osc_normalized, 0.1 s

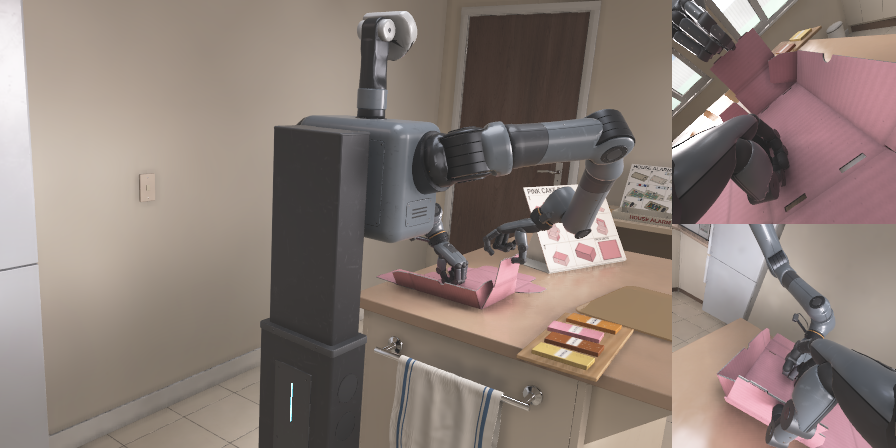R 498 -130 132, -15 15 -98, 2 99 15, 30, tips 17 14 108, 27 78 109, 6 44 75, -13 40 66. L 537 44 -3, 1 -1 -100, 2 100 -1, 0, tips 14 -48 102, 24 -43 103, 6 -43 73, -13 -40 67. Base. Camera -1009 -811 557, 74 63 -22, 65 -75 5

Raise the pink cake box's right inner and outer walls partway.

[-0.004, -0.028, 0.033, -0.013, -0.005, -0.036, 0.38, 0.000, 0.000, 0.000, 0.000, 0.000, 0.000, 0.000, 0.000, 0.000, 0.000, 0.000, 0.000, 0.000, 0.000, 0.000, 0.000, 0.000, 0.000, 1.00, 0.000, 0.000, 0.000, 0.000, 0.000, 0.000, 0.000, 0.000, 0.000, 0.000, 0.000, 0.000, 0.000, 0.000, 0.000]
